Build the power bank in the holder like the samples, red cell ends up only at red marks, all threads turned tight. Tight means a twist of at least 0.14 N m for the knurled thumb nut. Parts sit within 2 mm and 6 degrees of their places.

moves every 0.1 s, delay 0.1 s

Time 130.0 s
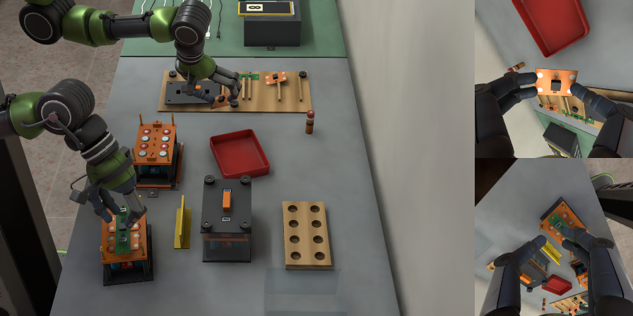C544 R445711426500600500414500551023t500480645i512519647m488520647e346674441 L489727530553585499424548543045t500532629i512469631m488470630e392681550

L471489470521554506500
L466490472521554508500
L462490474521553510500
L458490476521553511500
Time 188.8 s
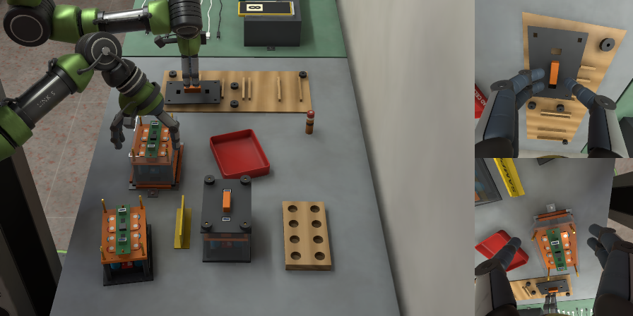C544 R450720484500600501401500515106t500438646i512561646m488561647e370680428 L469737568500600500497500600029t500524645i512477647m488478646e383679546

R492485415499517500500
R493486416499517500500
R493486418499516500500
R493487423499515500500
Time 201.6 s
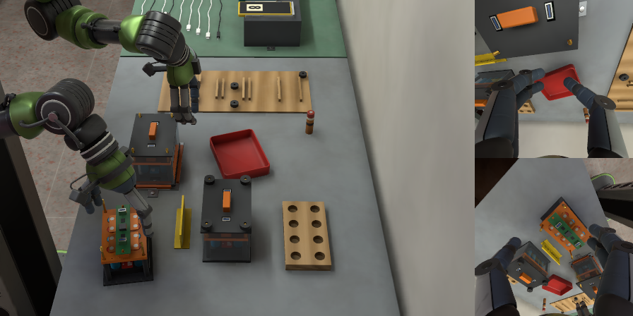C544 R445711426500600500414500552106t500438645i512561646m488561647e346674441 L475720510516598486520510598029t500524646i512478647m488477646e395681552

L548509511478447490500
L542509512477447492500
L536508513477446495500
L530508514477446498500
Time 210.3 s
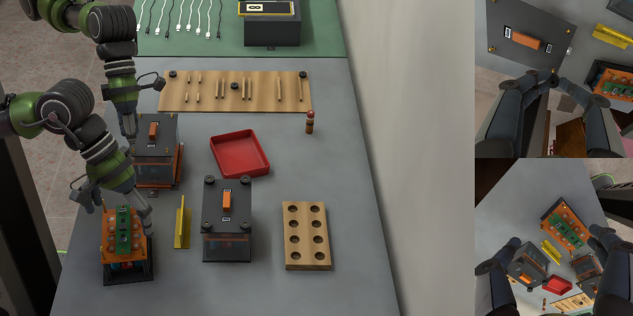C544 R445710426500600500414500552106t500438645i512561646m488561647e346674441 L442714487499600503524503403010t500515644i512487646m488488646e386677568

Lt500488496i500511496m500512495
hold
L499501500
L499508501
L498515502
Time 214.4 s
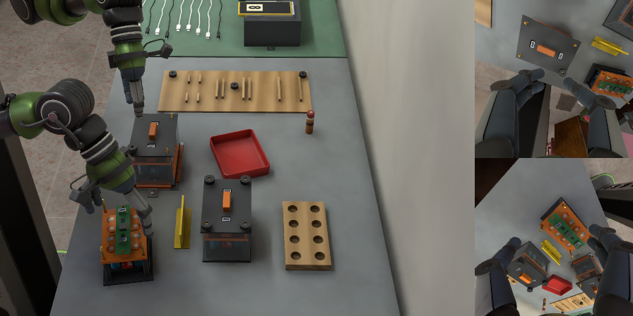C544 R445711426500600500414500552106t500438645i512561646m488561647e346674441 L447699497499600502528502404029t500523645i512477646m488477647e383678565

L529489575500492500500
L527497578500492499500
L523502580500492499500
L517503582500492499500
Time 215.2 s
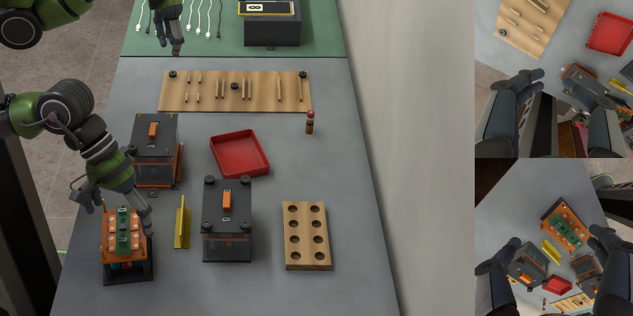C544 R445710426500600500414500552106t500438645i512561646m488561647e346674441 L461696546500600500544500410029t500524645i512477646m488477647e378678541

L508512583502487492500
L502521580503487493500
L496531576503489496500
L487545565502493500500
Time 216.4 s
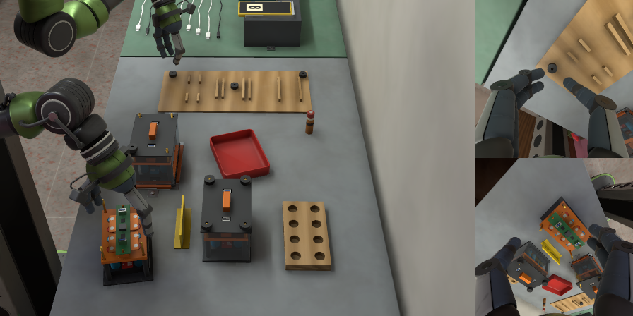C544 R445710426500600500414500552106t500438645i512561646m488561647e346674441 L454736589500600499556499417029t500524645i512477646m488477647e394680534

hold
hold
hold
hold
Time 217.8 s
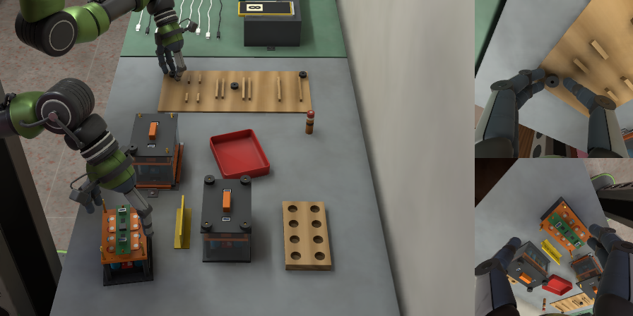C544 R445710426500600500414500552106t500438645i512561646m488561647e346674441 L454748589499600500556501417028t500523645i512478646m488478647e394680535

Lt500498500i500502500m500502500
Lt500499500i500501500m500501500
Lt500492498i500506499m500506499
Lt500498500i500502500m500503500
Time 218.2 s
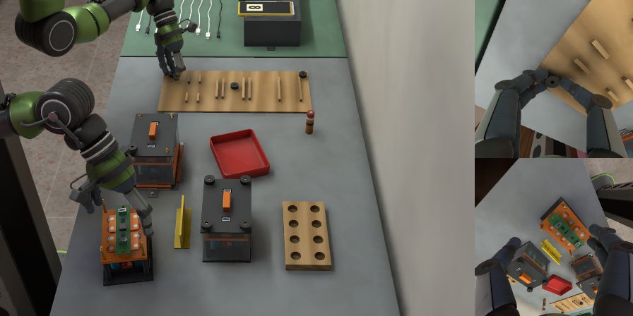C544 R445710426500600500414500552106t500438645i512561646m488561647e346674441 L454748589499600500556501417017t500517645i512483646m488483647e394680535

Lt500501500i500501500
Lt500496499i500503499m500504499
Lt500489496i500508497m500508497
L500498500t500485494i500510496m500510496
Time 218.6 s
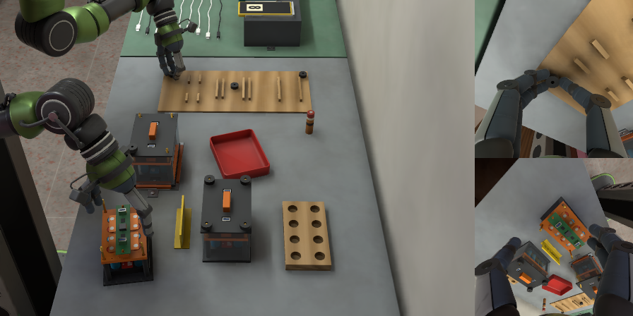C544 R445710426500600500414500552106t500438645i512561646m488561647e346674441 L454748589499600500556501417014t500516645i512485646m488485647e394680535

L500491500t500487495m500510496
L500482499t500488495i500511496m500511496
L501470496500501500500
L504460490500503500500
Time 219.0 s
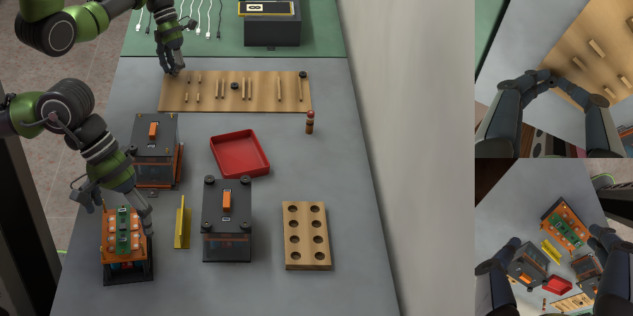C544 R445710426500600500414500552106t500438645i512561646m488561647e346674441 L454745589499600500556501417010t500513644i512486646m488486646e394680535

L510454476500508500500
L517454461500513500500
L523463444500518500500
L526473432500522500500
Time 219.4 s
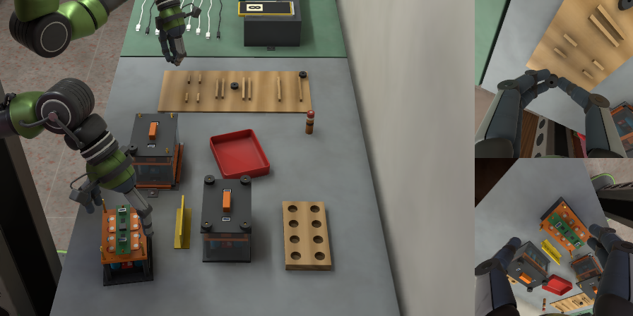C544 R445710426500600500414500552106t500438646i512561646m488561647e346674441 L457733583500600501550501413010t500513644i512486646m488486646e391680534

L526481423500524500500
L525485419500526500500
L520487416499527500500
L516488415499527500500
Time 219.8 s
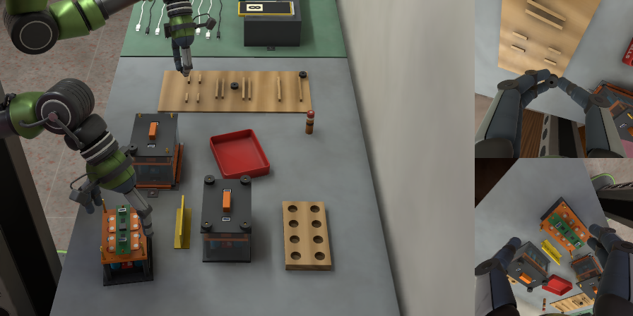C544 R445711426500600500414500552106t500438645i512561646m488561647e346674441 L465725561499600502527502404010t500513644i512486646m488486646e385679538

L509488414499527500500
L503488413499527500500
L497488413499527500500
L491488413499527500500
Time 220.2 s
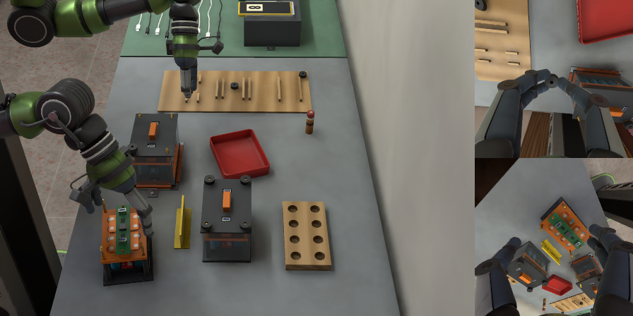C544 R445710426500600500414500552106t500438645i512561646m488561647e346674441 L469721534499600503498503400010t500513644i512486646m488486646e385680546

L486489415499527500500
L482489419499525500500
L481490427499523500500
L481491436499520500500
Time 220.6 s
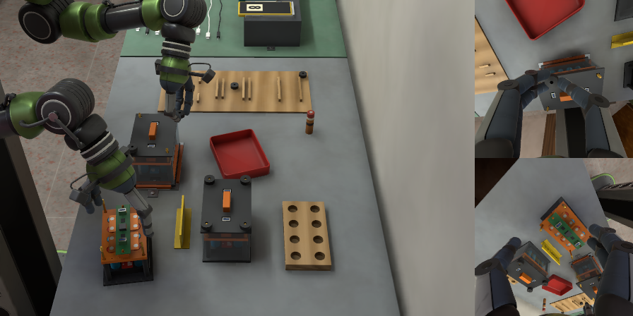C544 R445711426500600500414500552106t500438646i512561646m488561647e346674441 L465717505500600504466503406010t500513644i512486646m488486646e392681551

L484493448499516500500
L487495459499512500500
L492496474499508500500
L495498487
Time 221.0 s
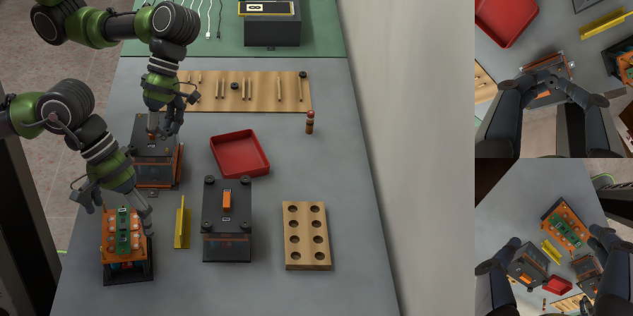C544 R445711426500600500414500552106t500438645i512561646m488561647e346674441 L460715490501600503452504413010t500513644i512486646m488486646e399681549

hold
hold
hold
hold
hold
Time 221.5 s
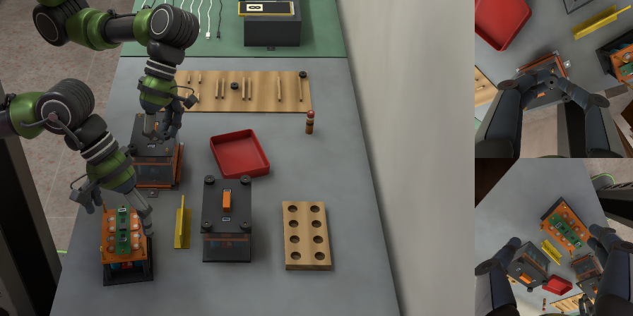C544 R445711426500600500414500552106t500438645i512561646m488561647e346674441 L459715487501600503448503414010t500513644i512486646m488486646e400681548

L499506500
L500513500m500512495
L499517500
L499517500
L499514500
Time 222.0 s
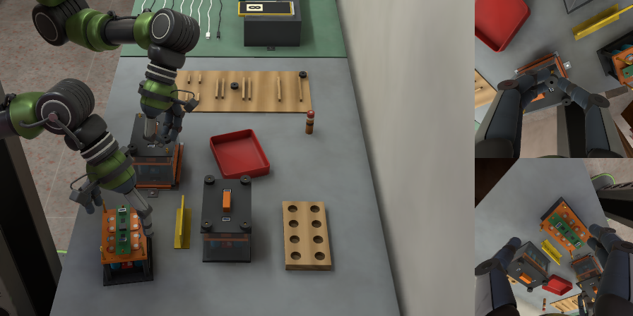C544 R445711426500600500414500552106t500438645i512561646m488561647e346674441 L459718486501600503448503414010t500513644i512486646m488486646e400681549

L500510500
L499507500
L499505500
hold
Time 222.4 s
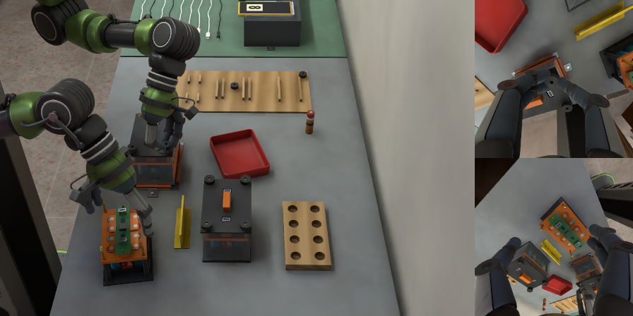C544 R445711426500600500414500552106t500438645i512561646m488561647e346674441 L459722486501600503448503414010t500513644i512486646m488486646e399681549

L499502501
hold
hold
hold
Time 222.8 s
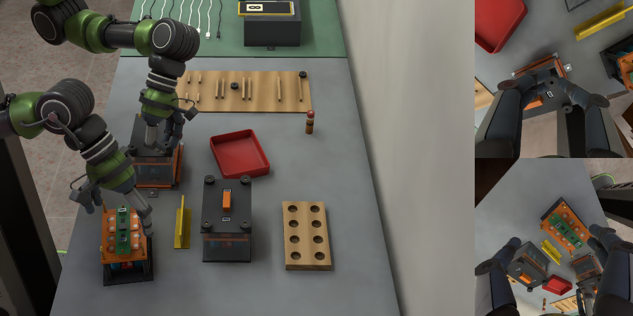C544 R445711426500600500414500552106t500438645i512561646m488561647e346674441 L459722486501600503448503414010t500513644i512486646m488486646e399681549

hold
hold
L499495501
L499487501
L500480501
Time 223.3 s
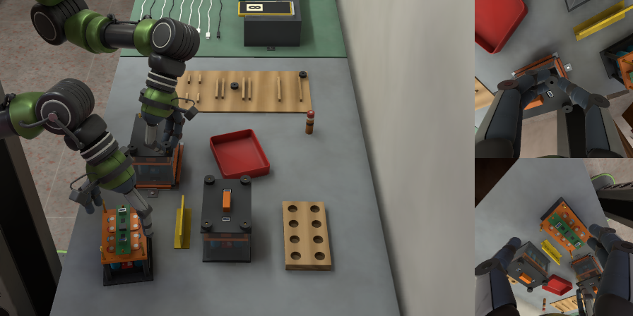C544 R445711426500600500414500552106t500438645i512561646m488561647e346674441 L459721486501600503448503414010t500513644i512486646m488486646e399681549

L500476500
L499481500
hold
hold
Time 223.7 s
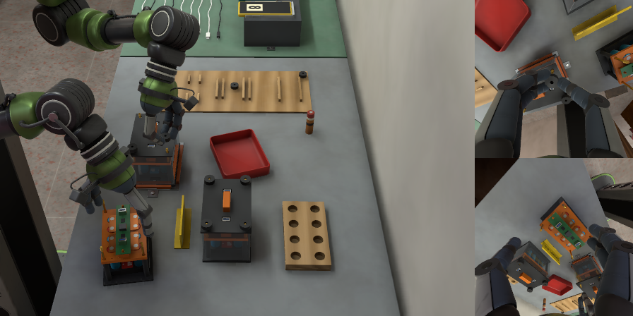C544 R445711426500600500414500552106t500438645i512561646m488561647e346674441 L459715486501600503448503414010t500513644i512486646m488486646e400681549

hold
hold
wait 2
L500507501
L500513502
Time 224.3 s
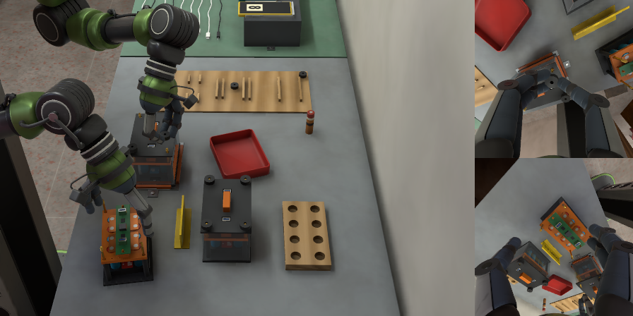C544 R445711426500600500414500552106t500438645i512561646m488561647e346674441 L459714486501600503448503414010t500513644i512486646m488486646e400681548

L500517502
L499517501
L499514501
L499511500
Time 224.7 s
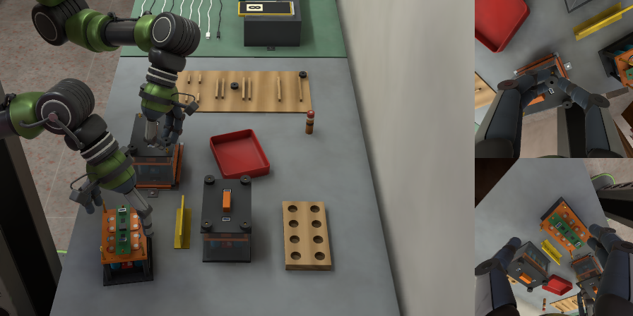C544 R445711426500600500414500552106t500438645i512561646m488561647e346674441 L459719487501600503448503414010t500513644i512486646m488486646e400681549

L499507501
L499505500
hold
hold
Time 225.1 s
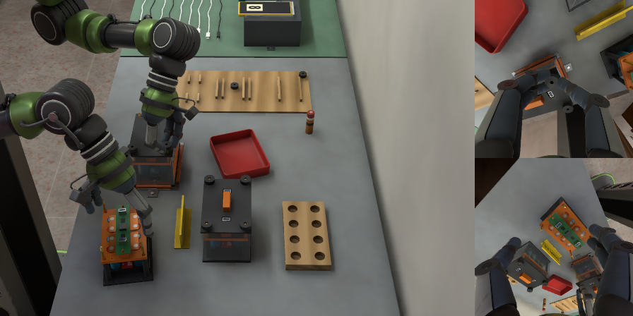C544 R445711426500600500414500552106t500438645i512561646m488561647e346674441 L459722487501600503448503414010t500513644i512486646m488486646e399681549

hold
Lt500489496
L500500501
hold
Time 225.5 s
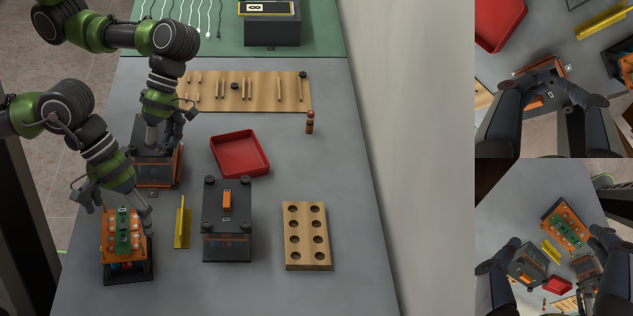C544 R445711426500600500414500552106t500438645i512561646m488561647e346674441 L459722486501600503448503414010t500514644i512486646m488486646e399681549

hold
hold
L499502500
L499504500t500491496i500508497m500508497
Lt500497499i500503499m500503499
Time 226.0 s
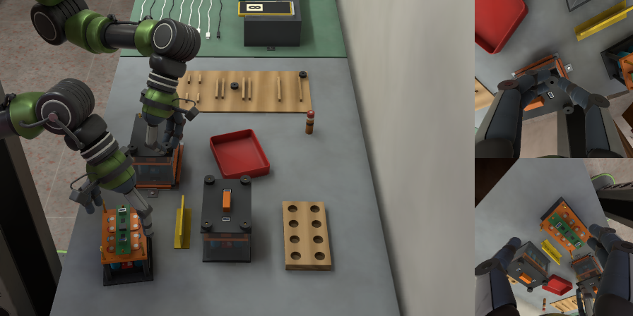C544 R445711426500600500414500552106t500438645i512561646m488561647e346674441 L460722487501600503448503414010t500514645i512487646m488486646e399681549

Lt500501500i500499500m500499500
Lt500502500i500498500m500498500
Lt500503500i500497500m500497500
Lt500504500i500496500m500496500
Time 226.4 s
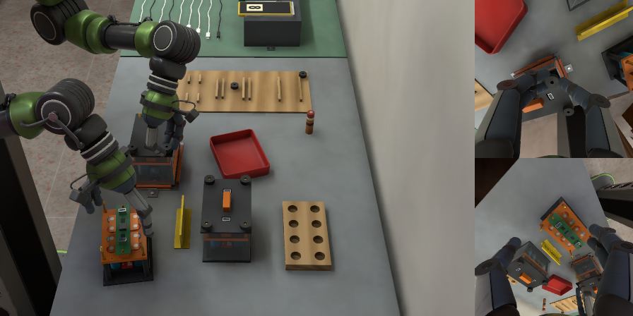C544 R445711426500600500414500552106t500438645i512561646m488561647e346674441 L460723487501600503448503414013t500516645i512485646m488485646e399681549

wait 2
Lt500502500i500498500
Lt500502500m500499500
L499498501m500499500
L500488502
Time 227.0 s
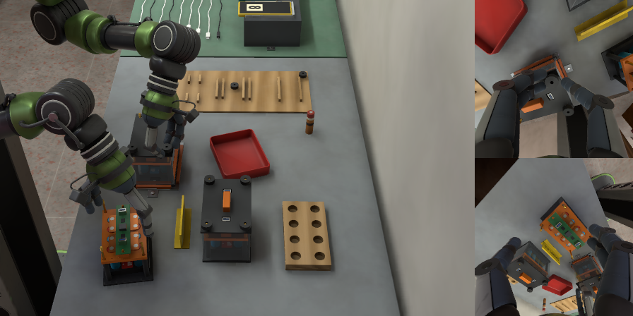C544 R445711426500600500414500552106t500438645i512561646m488561647e346674441 L460723486501600503448503414022t500520645i512481646m488481646e399681549

L502479505500499500500t500501501i500499501
L512480516500494500500
L524489531499488500500t500503500i500497500m500497500
L537500546499482500500t500502500i500498500
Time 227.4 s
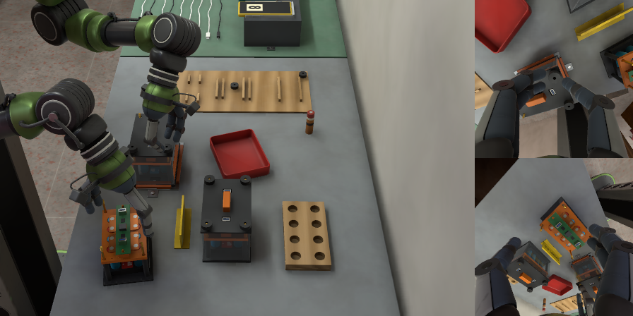C544 R445711426500600500414500552106t500438645i512561646m488561647e346674441 L461719488501600503450503414025t500522646i512479647m488480646e399681549

L545508556499478500500
L550513563500475500500
L552515566500474500500
L553516567501474499500
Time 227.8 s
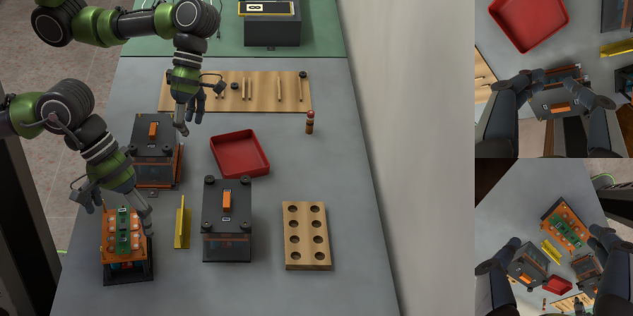C544 R445711426500600500414500552106t500438645i512561646m488561647e346674441 L472719501500600501466501406029t500523645i512478647m488477646e400681548

L554516568501474499500
L554516568501474499500
L554516568500473499500
L554516568500473499500
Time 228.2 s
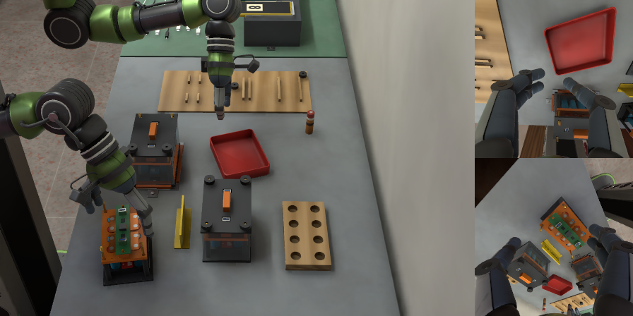C544 R445711426500600500414500552106t500438645i512561646m488561647e346674441 L491725524499600501497501400029t500524645i512478647m488477646e407681547

L554516569500473499500
L554515569501474499500
L554515568501474499500
L554515568501474499500
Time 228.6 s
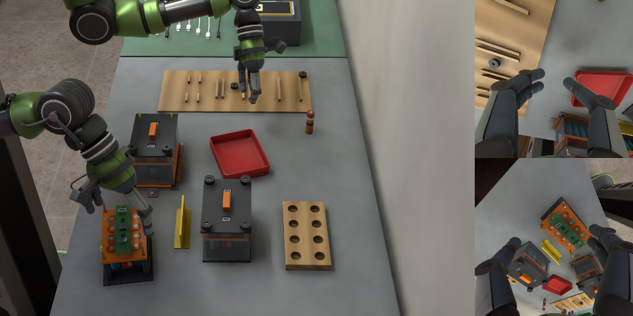C544 R445711426500600500414500552106t500438645i512561646m488561647e346674441 L506730542499600500523500403029t500524645i512478647m488477646e419680549

L553515567500473499500
L552515566500474499500
L550514564500475499500
L546513558501477499500
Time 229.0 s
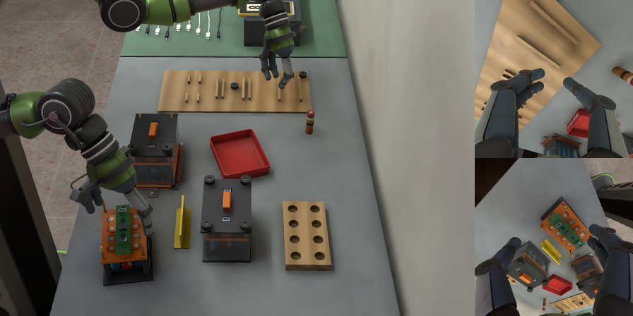C544 R445711426500600500414500552106t500438645i512561646m488561647e346674441 L526736566499600499552500415029t500524645i512478647m488477646e434675556

L540511551501480499500
L533508541501484499500
L526506532501487499500
L516503520
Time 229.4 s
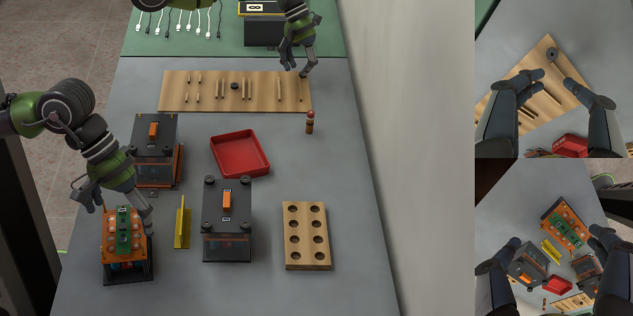C544 R445710426500600500414500552106t500438645i512561646m488561647e346674441 L538739581499600499569500427029t500524645i512478647m488477646e448668565

hold
hold
L500499501500499500500
hold
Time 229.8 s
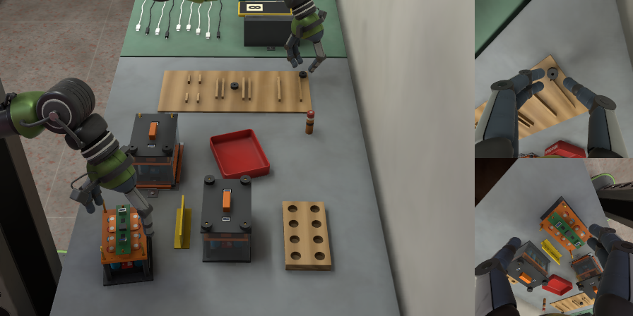C544 R445710426500600500414500552106t500438645i512561646m488561647e346674441 L544741588500600500575500434029t500524645i512478647m488477646e453664568

hold
hold
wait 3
L498498499
hold
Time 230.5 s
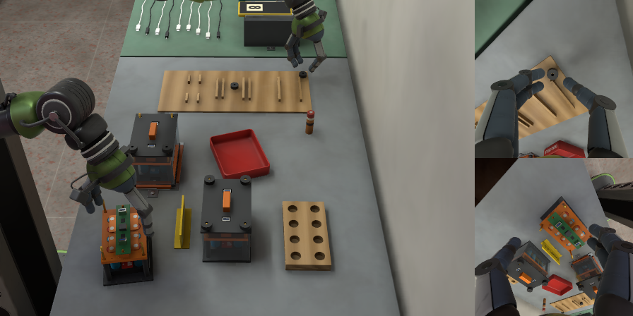C544 R445710426500600500414500552106t500438645i512561646m488561647e346674441 L544741588500600499575500434029t500524645i512478647m488477646e453664568

hold
L499499499
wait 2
L499508499
L499516498501500499500
L499520498
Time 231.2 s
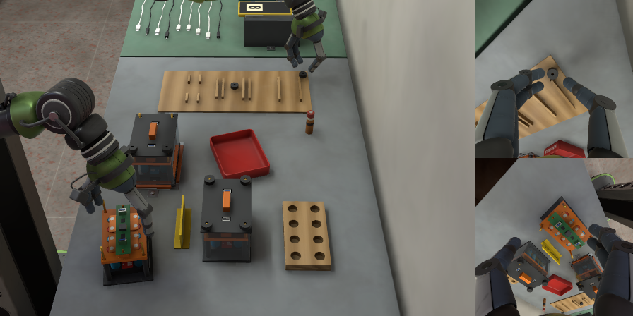C544 R445710426500600500414500552106t500438646i512561646m488561647e346674441 L544741588500600499575500434029t500524645i512478647m488477646e453664568

L499518499
L499512499
Lt500496500i500504500m500503500
Lt500489500i500510500m500511500
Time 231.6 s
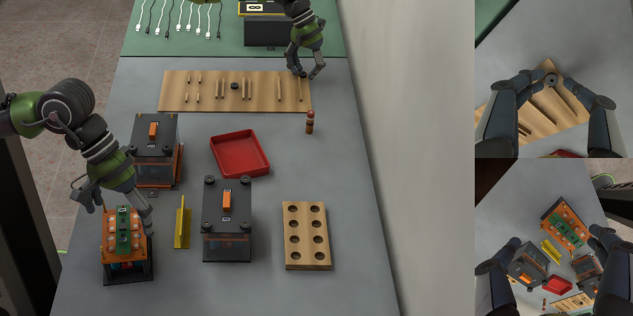C544 R445710426500600500414500552106t500438645i512561646m488561647e346674441 L544747588500600500575500434029t500524645i512478647m488477646e455663568

Lt500496499i500503499m500502500
Lt500498500i500502500m500502500
Lt500499500i500505500m500505500
Lt500501500i500504500m500505500
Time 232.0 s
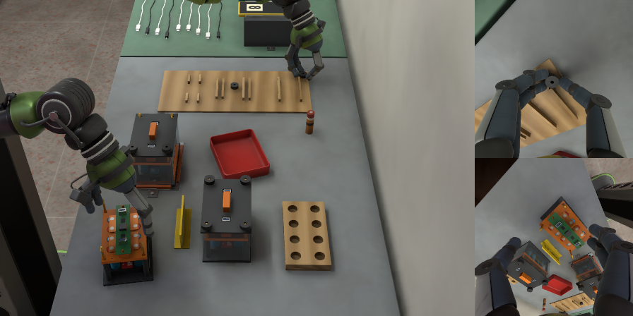C544 R445710426500600500414500552106t500438645i512561646m488561647e346674441 L544748588501600500575500434018t500518645i512483646m488482646e455663568

Lt500501500i500505500
Lt500497499i500501499m500501499
Lt500490497i500504498m500504498
Lt500484494i500508497m500508497
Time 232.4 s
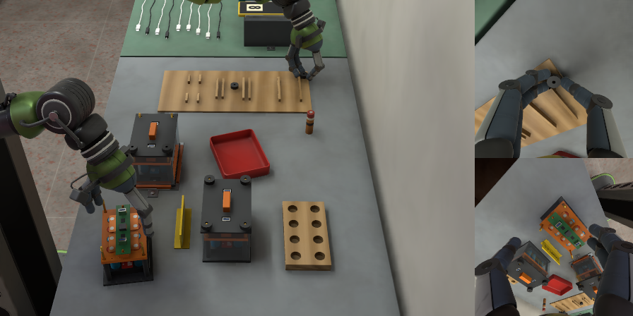C544 R445710426500600500414500552106t500438645i512561646m488561647e346674441 L544748588501600500575500434015t500519645i512486647m488486647e455663568

L498498500t500485494i500510496m500510496
L498491499i500511496m500511496
L496483498i500512495
L488476491500503500500t500489496
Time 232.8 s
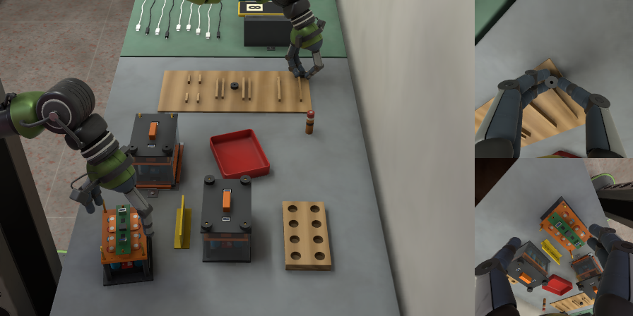C544 R445710426500600500414500552106t500438645i512561646m488561647e346674441 L544748588501600500575500434010t500514644i512486646m488486646e454663568

L477472484500507501500
L462474473500512501500
L450478465500516501500
L440481457500519501500
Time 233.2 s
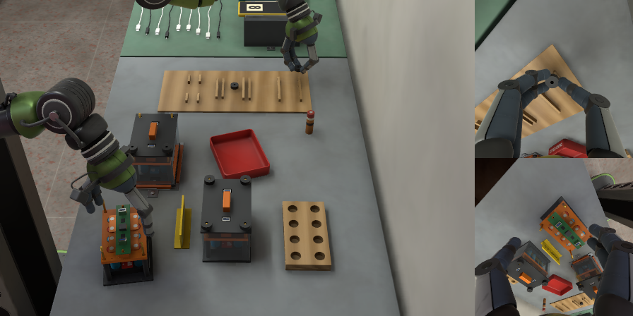C544 R445710426500600500414500552106t500438645i512561646m488561647e346674441 L538740584500600500571500430010t500514644i512486646m488486646e446669564

L434482453500521500500
L431482451500521500500
L430482451500522501500
L430482450500522501500
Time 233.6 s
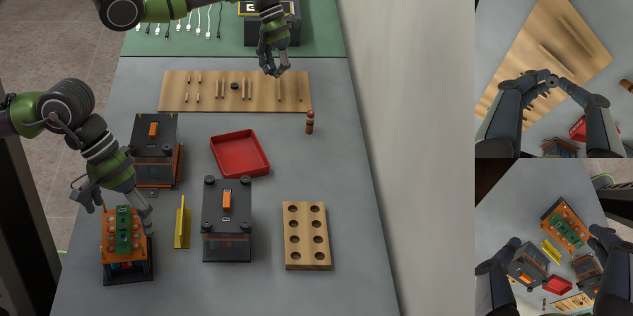C544 R445710426500600500414500552106t500438645i512561646m488561647e346674441 L522735572500600501557500418010t500514644i512486646m488486646e428678556

L430482451501523501500
L429482450500523501500
L429482450500523501500
L429482450500522501500
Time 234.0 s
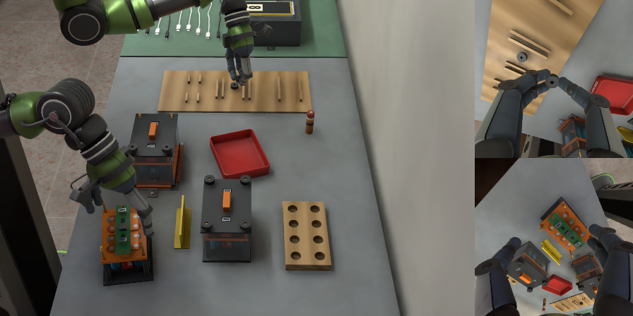C544 R445711426500600500414500552106t500438646i512561646m488561647e346674441 L497728555501600502533502406010t500514644i512486646m488486646e408681548

L430482451500522501500
L430483451500522501500
L430483451500523501500
L431483452500522501500
